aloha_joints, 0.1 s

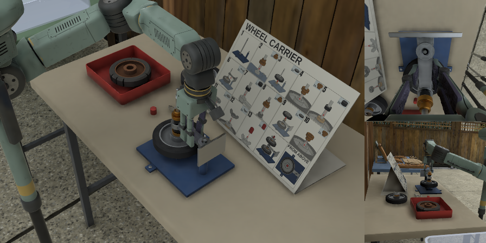R joints 30 108 85 88 72 100 -9, 368 -513 119, 3 7 -100, -94 35 -1, 27. Torso joints 567. Base. Camera -391 -926 915, 65 38 -66, 51 -86 0
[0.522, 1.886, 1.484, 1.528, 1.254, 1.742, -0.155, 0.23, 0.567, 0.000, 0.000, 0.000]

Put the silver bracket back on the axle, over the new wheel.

[0.521, 1.883, 1.485, 1.531, 1.256, 1.737, -0.156, 0.00, 0.567, 0.000, 0.000, 0.000]
